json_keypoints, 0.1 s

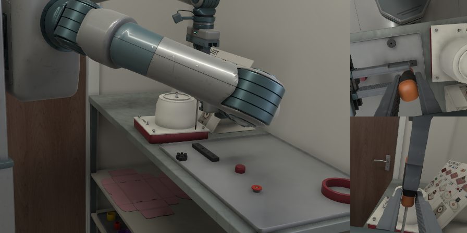R 520 -138 198, 19 98 -5, 98 -19 0, 27. L 522 -131 231, 0 0 -100, 19 98 0, 29. Base. Camera -430 -1273 554, 58 76 -28, 81 -59 5
{"right": {"points": [497.0, -255.3, 203.8, 497.1, -133.2, 197.5, 543.6, -142.4, 197.6]}, "left": {"points": [521.5, -131.1, 351.3, 526.5, -106.8, 231.4, 517.2, -154.5, 231.2]}, "base": [0.0, 0.0, 0.000]}

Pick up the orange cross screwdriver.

{"right": {"points": [496.9, -256.0, 203.6, 510.2, -136.4, 197.8, 530.3, -140.4, 197.8]}, "left": {"points": [521.5, -131.1, 351.5, 525.5, -111.3, 231.7, 518.0, -149.1, 231.3]}, "base": [0.0, -0.1, 0.000]}
